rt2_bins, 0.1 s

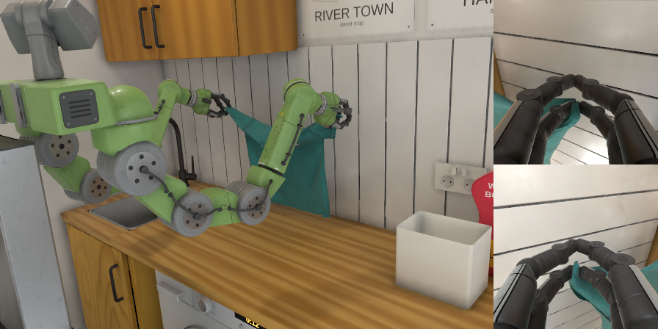R 788 -259 1324, 93 7 -37, -37 5 -93, 0, tips 18 -4 147, 18 6 148, -18 9 146, -18 -7 149. L 787 257 1324, 92 -7 -37, 38 5 92, 0, tips 18 3 147, 18 -6 149, -18 -5 148, -18 10 148. Base. Camera -374 -983 1567, 69 68 -27, 69 -72 -8

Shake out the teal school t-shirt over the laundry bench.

0 127 128 128 128 128 128 255 128 128 128 128 128 128 128 128 128 128 128 128 127 128 129 128 128 128 254 128 128 128 128 128 128 128 128 128 128 128 128 128 128 128
